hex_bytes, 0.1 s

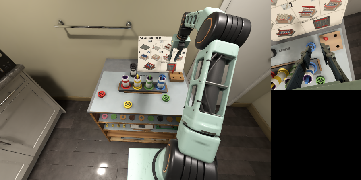R 279 480 701, 0 98 22, 100 1 -4, 32. Base. Camera 686, 0 77 64, 100 0 0

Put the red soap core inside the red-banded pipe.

83788A84E8017F6805C47800800800
